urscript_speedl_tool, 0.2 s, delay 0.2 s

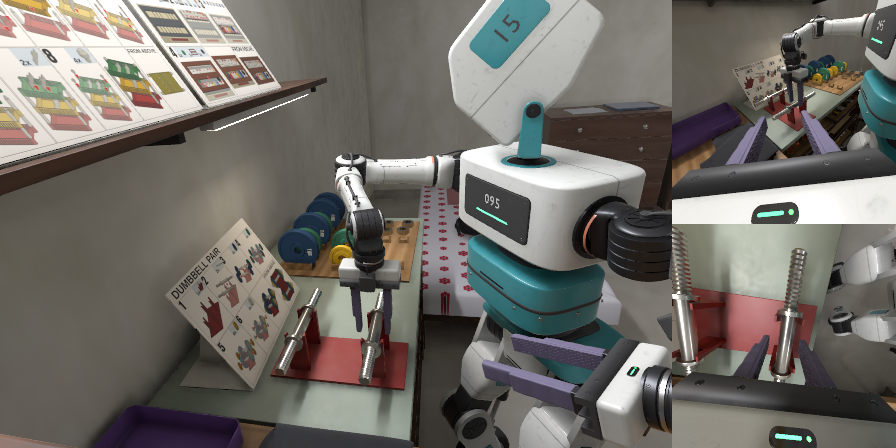R 29 580 732, -1 100 0, 97 1 -23, 54. L 202 411 428, -59 30 75, 78 0 62, 64. Base. Camera 695, -4 40 92, 99 10 0

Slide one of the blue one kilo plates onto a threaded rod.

speedl(in_tool([0.157, -0.131, -0.052, 0.19, -0.18, 0.64]), a=5) # right
rq_move(159) # right
speedl(in_tool([0.000, 0.000, 0.000, 0.00, 0.00, 0.00]), a=5) # left
rq_move(128) # left
set_base([0.000, 0.000, 0.00])
